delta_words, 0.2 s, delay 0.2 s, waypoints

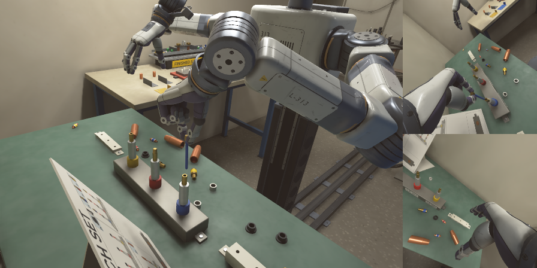R -154 240 859, 0 100 0, -75 0 -66, 96, tips 15 -12 123, 21 106 124, 4 106 125, -13 107 122, -28 104 102. L -11 264 474, -1 100 -1, 66 0 -75, 0, tips 15 -36 124, 16 -57 126, 7 -45 63, -10 -43 56, -22 -42 51. Base. Camera 502, 3 48 88, 100 -7 0

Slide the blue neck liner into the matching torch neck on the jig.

R right 0t500500500i500500500m500500500r500500500l500500500 L down 4 near 1 tipright 1t502489497i501510497m500501501r500500500l500500500 B500499500
